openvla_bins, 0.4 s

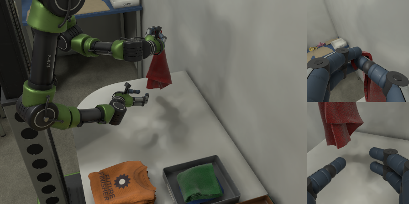R -54 -33 1514, 66 -20 73, 72 46 -52, 33, tips 0 -26 145, 12 25 146, -12 24 146. L 16 -305 1453, 13 -61 78, 92 36 13, 0, tips 0 2 145, 12 -3 146, -12 -5 146. Base. Camera 1152, 0 -76 -65

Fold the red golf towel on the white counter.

128 123 137 118 131 145 65 128 129 128 128 128 128 128 128 128 129 128 128 131 100 117 0 128 128 128 128 128 128 128 128 128 128 128 128
